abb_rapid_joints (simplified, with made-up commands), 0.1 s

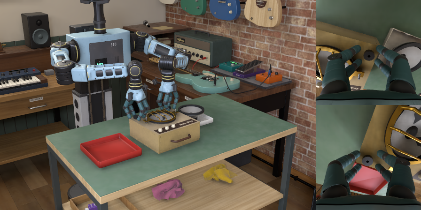R joints 84 23 -83 83 -97 93 -145, 515 -69 106, 0 0 -100, 91 42 0, 36, tips 18 -25 131, 19 27 131, -19 25 131, -19 -25 131. L joints 71 28 -67 88 -107 103 162, 510 112 106, 0 0 -100, -28 96 0, 32, tips 19 25 131, 19 -24 131, -19 -23 131, -19 24 131. Torso joints 707. Base. Camera 1904 -899 770, -77 53 -36, 57 82 -1
T_ROB_R: MoveAbsJ [83.6,22.7,-83.2,82.5,-96.5,93.5,-145.4], v10, fine, tool0;
T_ROB_R: g_MoveTo 35.6;
T_ROB_R: Set_thumb [18.3,-25.3,130.8];
T_ROB_R: Set_index [18.6,26.5,131.2];
T_ROB_R: Set_middle [-18.6,24.8,130.9];
T_ROB_R: Set_ring [-18.6,-25.2,131.0];
T_ROB_L: MoveAbsJ [71.4,28.0,-67.2,88.5,-107.2,102.7,161.6], v10, fine, tool0;
T_ROB_L: g_MoveTo 32.3;
T_ROB_L: Set_thumb [19.0,24.5,131.3];
T_ROB_L: Set_index [18.6,-24.0,131.1];
T_ROB_L: Set_middle [-18.6,-23.3,130.8];
T_ROB_L: Set_ring [-18.6,23.5,131.1];
Set_torso [706.7];
Set_base [0.0,0.0,0.0];

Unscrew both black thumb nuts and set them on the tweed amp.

T_ROB_R: MoveAbsJ [85.1,22.6,-82.2,82.5,-95.3,95.3,-145.3], v60, fine, tool0;
T_ROB_R: g_MoveTo 33.9;
T_ROB_R: Set_thumb [18.2,-25.1,130.8];
T_ROB_R: Set_index [18.6,25.2,131.2];
T_ROB_R: Set_middle [-18.6,24.6,131.0];
T_ROB_R: Set_ring [-18.6,-25.1,131.0];
T_ROB_L: MoveAbsJ [73.1,27.8,-66.2,88.5,-106.0,104.7,161.9], v80, fine, tool0;
T_ROB_L: g_MoveTo 33.8;
T_ROB_L: Set_thumb [19.0,25.2,131.4];
T_ROB_L: Set_index [18.6,-24.9,131.3];
T_ROB_L: Set_middle [-18.6,-24.9,131.1];
T_ROB_L: Set_ring [-18.6,25.0,131.4];
